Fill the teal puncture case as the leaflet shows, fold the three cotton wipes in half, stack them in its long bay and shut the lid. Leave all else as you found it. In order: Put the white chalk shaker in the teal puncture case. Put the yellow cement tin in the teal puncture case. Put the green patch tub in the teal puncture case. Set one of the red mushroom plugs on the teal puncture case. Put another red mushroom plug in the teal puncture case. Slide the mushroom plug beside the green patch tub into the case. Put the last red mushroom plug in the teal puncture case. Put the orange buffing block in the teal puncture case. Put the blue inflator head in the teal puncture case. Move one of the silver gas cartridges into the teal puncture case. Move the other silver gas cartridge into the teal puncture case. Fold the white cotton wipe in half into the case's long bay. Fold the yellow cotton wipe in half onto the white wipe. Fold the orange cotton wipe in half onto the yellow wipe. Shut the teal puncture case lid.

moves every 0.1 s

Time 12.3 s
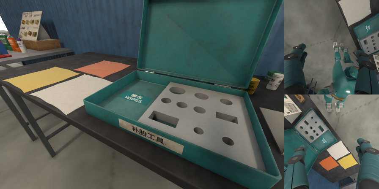C531 R487439292501600499412500453126t500425646i512574647m488574647e553416301 L407439279500600500588500548126t500575645i512426647m488426647e404415213 E472531

hold
hold
hold
hold
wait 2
R509503501501502500500e513497500
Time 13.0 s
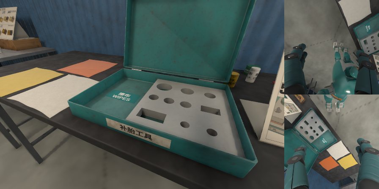C532 R483439291501600499415500447126t500425646i512574647m488574647e548415304 L404439273500600500585500553126t500575645i512426647m488426647e405415208 E469532

R519506503502503501500e527494500
R529509504503504501500e539492498
R535512505503506501500e546491495
R538513506504507502500e550496495
R538514506504507502500e545504498
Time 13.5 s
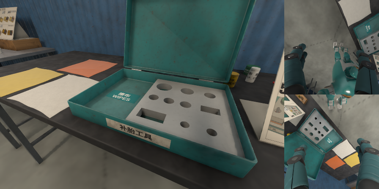C532 R499445294499600505410501456126t500425646i512574647m488574647e569412303 L403439274500600499585500553126t500575645i512426647m488426647e405415208 E469532

R537512506504506502500e542508498
R537514507503506501500e539511497
R538513506503506501500
R538513506504507501500
R537512506504507501500
